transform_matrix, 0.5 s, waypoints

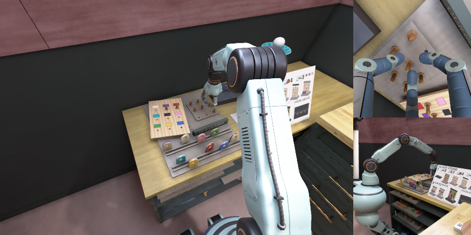R 565 -246 97, 3 -9 -100, -33 94 -9, 28, tips 0 -22 146, 19 11 147, -19 11 147. Base. Camera 45 180 697, 61 -25 -75, -38 -92 0
matrix: -0.944 -0.329 0.030 0.565 -0.331 0.940 -0.086 -0.246 0.000 -0.091 -0.996 0.097; gripper: 0.028; thumb: 0.000 -0.022 0.146; index: 0.019 0.011 0.147; middle: -0.019 0.011 0.147
base: 0.000 0.000 0.000

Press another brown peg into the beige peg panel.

matrix: -0.946 -0.322 0.026 0.546 -0.323 0.941 -0.095 -0.269 0.006 -0.098 -0.995 0.077; index: 0.020 0.011 0.146
base: 0.000 -0.001 0.000
